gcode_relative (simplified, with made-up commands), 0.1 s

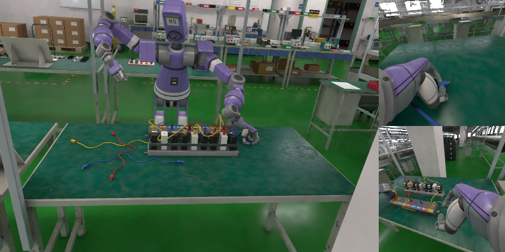R 406 -291 267, -5 63 -77, 100 3 -3, 9, tips 17 30 107, 18 64 108, 6 44 74, -10 40 66. L 654 391 -4, 48 7 -88, 16 -99 0, 2, tips 18 -34 106, 18 -57 108, 6 -45 63, -10 -42 56. Base. Camera 1961 -155 692, -90 14 -40, 12 99 7

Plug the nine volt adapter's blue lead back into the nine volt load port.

T1 G91 G1 X0.0 Y0.0 Z0.0 A0.0 B0.0 C0.0 S8.9
T2 G91 G1 X0.0 Y0.1 Z8.0 A0.0 B0.0 C0.0 S0.0
T2 M100 (thumb) 0.3 -1.0 -1.0
